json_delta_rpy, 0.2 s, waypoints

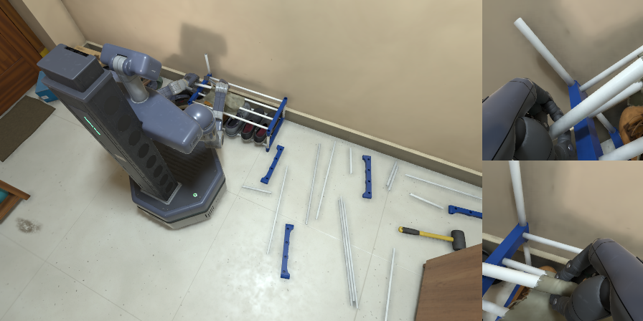R 583 65 260, -1 50 -87, 100 2 1, 0, tips 16 36 123, 22 52 126, 4 48 124, -12 47 121, -27 49 110. L 583 210 245, 39 1 -92, -92 -6 -39, 0, tips 19 -39 108, 19 -49 108, 6 -45 63, -10 -42 60, -21 -40 54. Base. Camera -406 -697 1586, 40 26 -88, 46 -89 -5

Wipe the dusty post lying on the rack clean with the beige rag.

{"right": {"position": {"x": 0.1, "y": -0.3, "z": 0.0}, "rotation": {"roll": 0.1, "pitch": 0.0, "yaw": 0.1}, "thumb": {"thumb_x": 0.1, "thumb_y": 11.1, "thumb_z": -3.5}, "index": {"index_x": -2.1, "index_y": -9.7, "index_z": -3.7}, "middle": {"middle_x": 0.1, "middle_y": -1.3, "middle_z": -0.7}, "ring": {"ring_x": 0.4, "ring_y": -0.6, "ring_z": 0.1}, "little": {"little_x": -0.3, "little_y": 0.2, "little_z": -0.1}}, "left": {"position": {"x": -0.3, "y": -0.6, "z": 0.3}, "rotation": {"roll": 0.3, "pitch": 0.5, "yaw": 0.1}, "thumb": {"thumb_x": 1.0, "thumb_y": -12.6, "thumb_z": -8.6}, "index": {"index_x": 2.2, "index_y": 8.0, "index_z": -6.0}, "middle": {"middle_x": -0.1, "middle_y": 0.7, "middle_z": 3.2}, "ring": {"ring_x": -0.1, "ring_y": 0.0, "ring_z": 0.2}, "little": {"little_x": 0.3, "little_y": -0.1, "little_z": -0.2}}, "base": {"forward": 0.1, "left": 0.0, "turn_left": 0.0}}
